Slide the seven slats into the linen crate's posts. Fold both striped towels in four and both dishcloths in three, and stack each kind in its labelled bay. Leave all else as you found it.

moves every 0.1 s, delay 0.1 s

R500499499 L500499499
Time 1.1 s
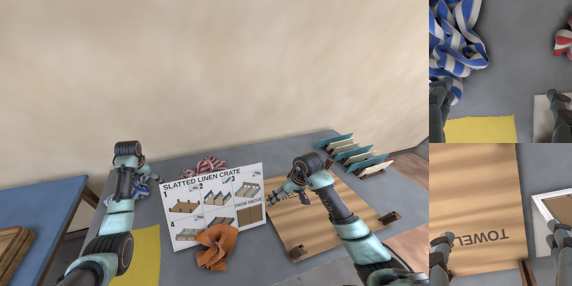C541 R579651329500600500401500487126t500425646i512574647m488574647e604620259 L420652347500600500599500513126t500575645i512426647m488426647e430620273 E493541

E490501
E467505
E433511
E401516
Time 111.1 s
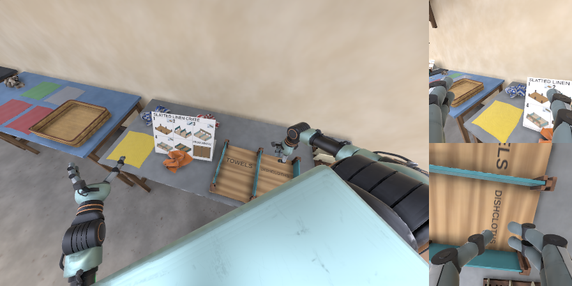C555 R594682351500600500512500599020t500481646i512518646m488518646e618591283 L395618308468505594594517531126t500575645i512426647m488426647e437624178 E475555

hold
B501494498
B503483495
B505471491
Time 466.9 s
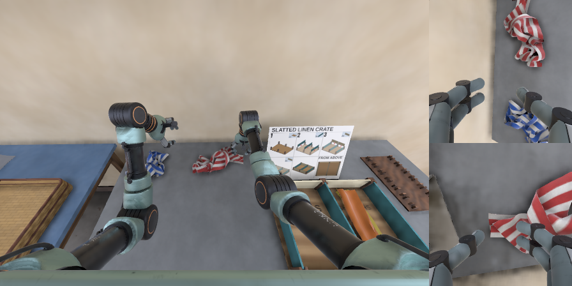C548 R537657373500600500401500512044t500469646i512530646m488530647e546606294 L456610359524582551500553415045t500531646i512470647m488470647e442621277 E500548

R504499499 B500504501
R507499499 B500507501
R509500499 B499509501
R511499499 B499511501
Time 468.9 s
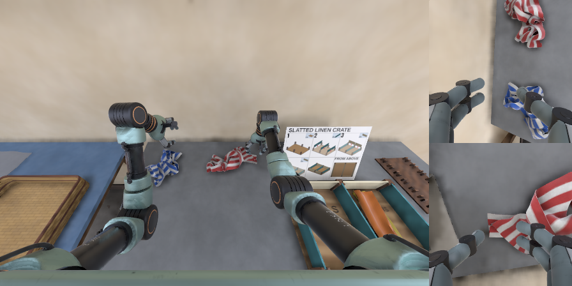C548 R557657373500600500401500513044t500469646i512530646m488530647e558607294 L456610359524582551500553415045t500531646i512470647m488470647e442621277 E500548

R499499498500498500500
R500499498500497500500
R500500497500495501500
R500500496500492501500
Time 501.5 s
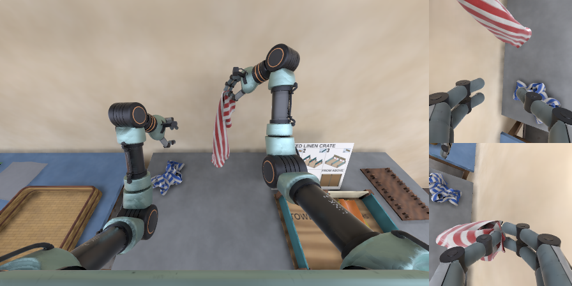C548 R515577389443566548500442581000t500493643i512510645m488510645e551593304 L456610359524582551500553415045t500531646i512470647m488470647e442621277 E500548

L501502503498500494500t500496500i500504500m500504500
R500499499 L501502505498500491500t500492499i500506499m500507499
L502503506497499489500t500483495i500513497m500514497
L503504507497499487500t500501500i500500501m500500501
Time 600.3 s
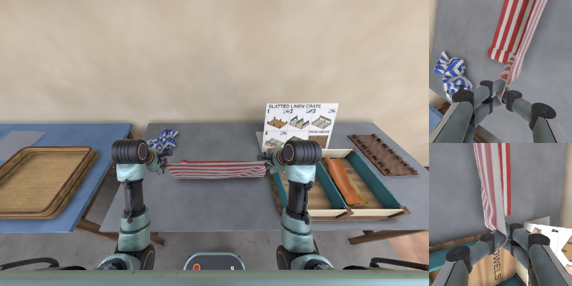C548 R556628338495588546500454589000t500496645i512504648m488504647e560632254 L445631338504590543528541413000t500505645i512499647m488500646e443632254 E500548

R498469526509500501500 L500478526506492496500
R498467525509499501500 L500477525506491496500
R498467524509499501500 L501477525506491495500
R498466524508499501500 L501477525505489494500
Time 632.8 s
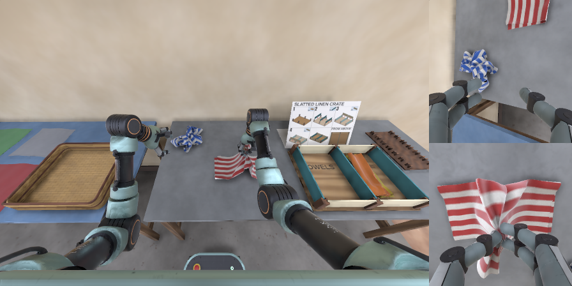C548 R542650366497600500400497497000t500494643i512507645m488507645e548613289 L448622357524586546500547412053t500535645i512466646m488466647e430625271 E500548

R500474499e500477501 L500474499e500477503
R500477499e500478501 L500476499e500478501
R500479498e500479500 L500478499e500479500
R501478499e500479500 L501478499e501479500
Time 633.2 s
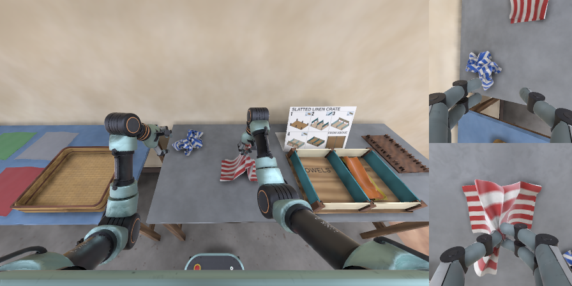C548 R542648366497600500400497497000t500494643i512507645m488507645e548612289 L447620357524586546500547412053t500535645i512466646m488466647e430625271 E500548

R501480499e500479500 L501480499e501479499
R500478499e500478501 L500478499e500478500
R500477499e500478500 L500477499e500478500
R500478499e500479500 L500478499e500479500
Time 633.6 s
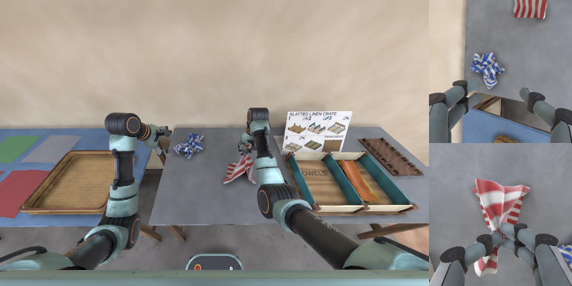C548 R542648366497600500400497497000t500494643i512507645m488507645e548612289 L448620357524586546500547412053t500535645i512466646m488466647e430625271 E500548

R500478499e500479500 L500479499e500479500
R500479499e500479500 L500479499e500479500
R500479499e500479500 L500479499e500479499
R500480498e500479500 L500479498e500480499
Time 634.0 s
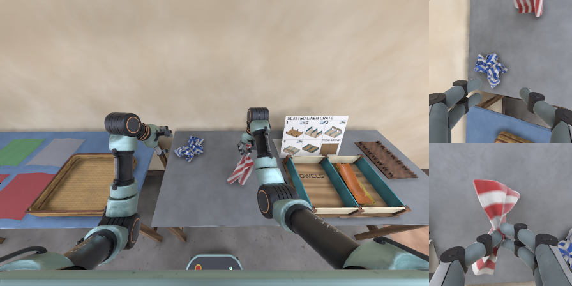C548 R542648366497600500400497497000t500494643i512507645m488507645e548612289 L448620357524586546500547412053t500535645i512466646m488466647e430625271 E500548

R500481498e500479500 L500481498e500480498
R501484499e501480499 L500485499e501481496
R501491499e501488500 L500492499e501489497
hold
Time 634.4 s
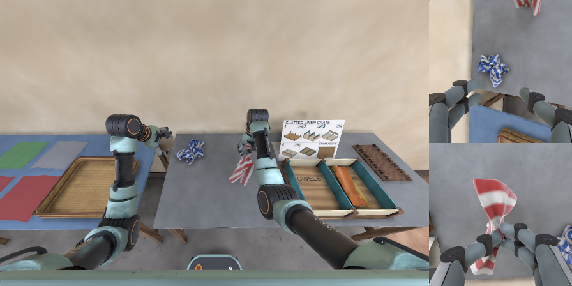C548 R542650366497600500400497497000t500494643i512507645m488507645e548612289 L447622357524586546500547412053t500535645i512466646m488466647e430625271 E500548

hold
hold
hold
hold
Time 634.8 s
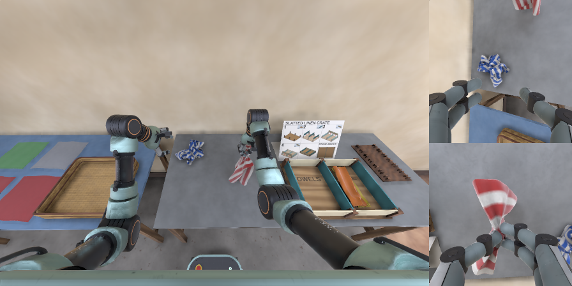C548 R542650366497600500400497497000t500494643i512507645m488507645e548612289 L448622357524586546500547412053t500535645i512466646m488466647e430624270 E500548

hold
hold
hold
hold
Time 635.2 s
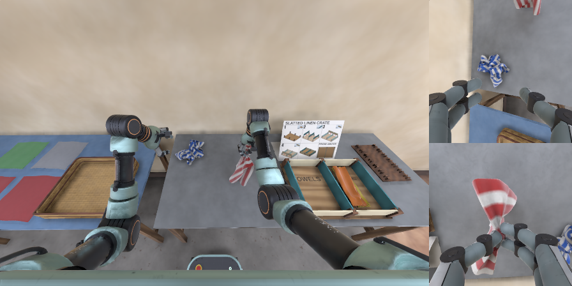C548 R542650366497600500400497497000t500494643i512507645m488507645e548612289 L448622357524586546500547412053t500535645i512466646m488466647e430624270 E500548

hold
hold
hold
hold
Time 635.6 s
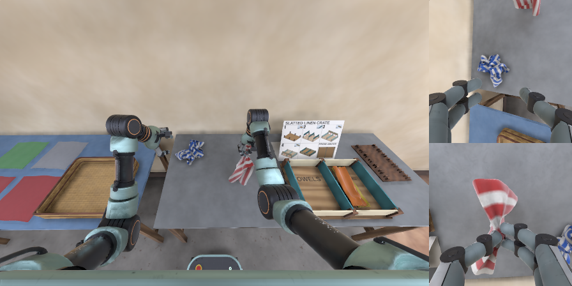C548 R542650366497600500400497497000t500494643i512507645m488507645e548612289 L448622357524586546500547412053t500535645i512466646m488466647e430624270 E500548

hold
hold
hold
hold
hold
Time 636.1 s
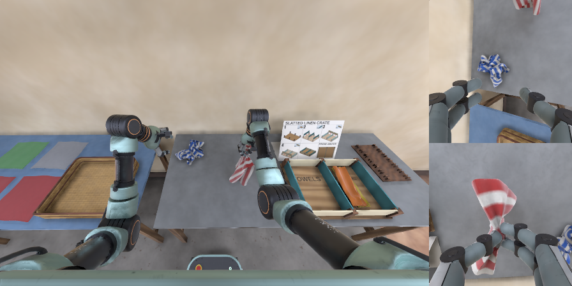C548 R542650366497600500400497497000t500494643i512507645m488507645e548612289 L447622357524586546500547412053t500535645i512466646m488466647e430624270 E500548

hold
hold
hold
hold
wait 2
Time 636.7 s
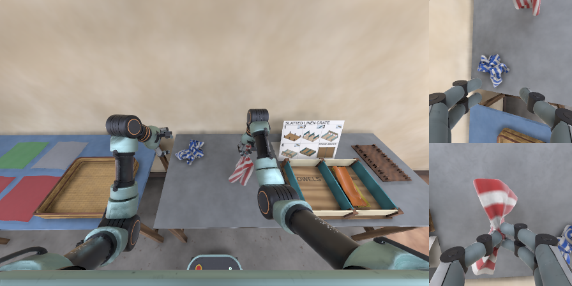C548 R542650366497600500400497497000t500494643i512507645m488507645e548612289 L447622357524586546500547412053t500535645i512466646m488466647e430624270 E500548

hold
hold
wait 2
R499500499500499500500
R498500500500497500500
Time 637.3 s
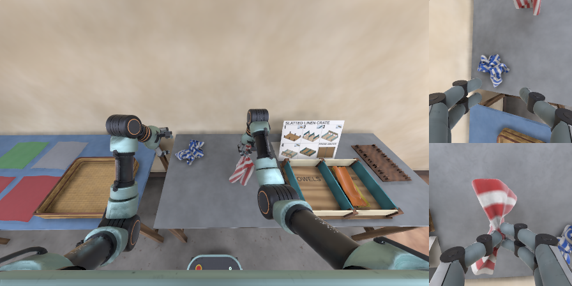C548 R542650366497600500400497497000t500494643i512507645m488507645e548612289 L447622357524586546500547412053t500535645i512466646m488466647e430624270 E500548

R497499502500495500500
R496499503500493500500
R494499503500491499500
R493499504501490499500
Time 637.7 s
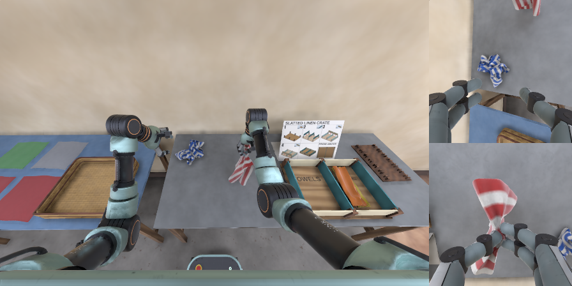C548 R541650367497600499401497490000t500494643i512507645m488507645e548611290 L447622357524586546500547412053t500535645i512466646m488466647e430624270 E500548

R493499504501489500500
R494499504501489500500
R494499504500489500500
R494499504500489499500
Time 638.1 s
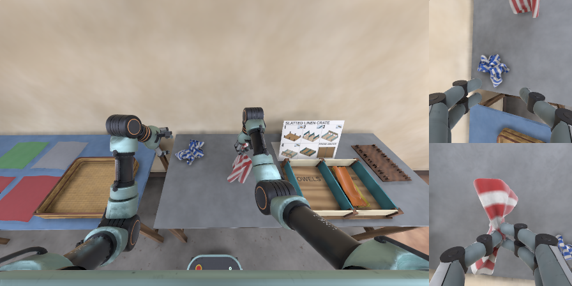C548 R538650368497600500403497477000t500494643i512507645m488507645e546609291 L448622357524586546500547412053t500535645i512466646m488466647e430624270 E500548

R494499504500489499500
R493499503501489500500
R493499504501489500500
R494499503500489500500
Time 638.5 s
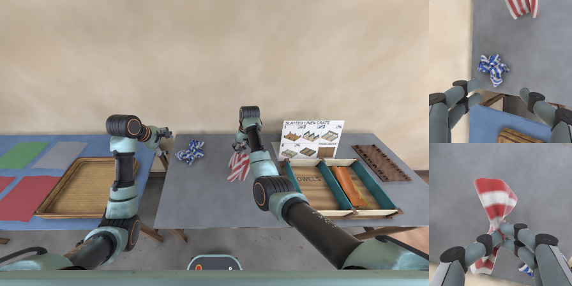C548 R535650371498600500408498460000t500494643i512507645m488507645e544606293 L447622357524586546500547412053t500535645i512466646m488466647e430624270 E500548

R494499503500489499500
R494499503501489499500
R494499503501489500500
R494499503500489500500
